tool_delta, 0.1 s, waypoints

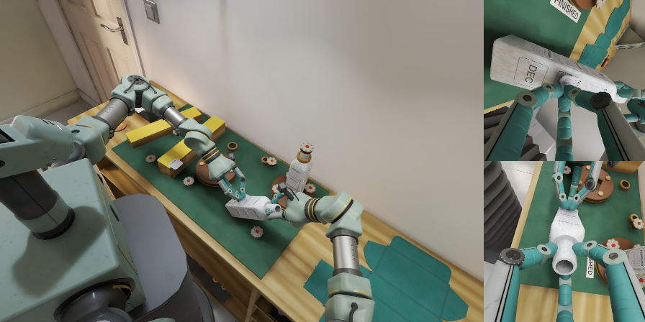R 123 702 429, -52 72 45, 79 22 57, 23, tips 0 -18 145, 16 11 146, -17 11 146. L 25 762 517, 61 59 -53, 80 -48 38, 0, tips 0 7 147, 8 -5 147, -7 -4 147. Base. Camera 898, 3 75 66, 100 -4 0

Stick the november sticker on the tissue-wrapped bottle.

R500500500500499500485t502518491i476485484m524488487 L503500510508513500499t500496498i494505496m505503497 B500499500
